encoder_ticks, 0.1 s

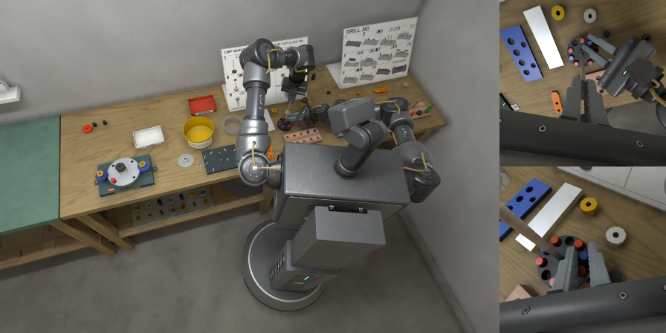R joints 77 11 -114 79 -11 -8 -93, 605 87 38, 32 70 -64, 91 -42 0, 15. L joints 114 6 -125 84 -60 26 -22, 579 104 197, 0 0 -100, -17 -99 0, 7. Torso joints 745. Base. Camera -361 281 1244, 48 -1 -88, 7 -100 4
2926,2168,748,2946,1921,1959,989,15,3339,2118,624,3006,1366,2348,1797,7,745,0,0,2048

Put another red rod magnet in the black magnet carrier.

2941,2179,753,2974,1911,1949,998,25,3341,2118,625,3007,1366,2348,1798,0,745,0,0,2048
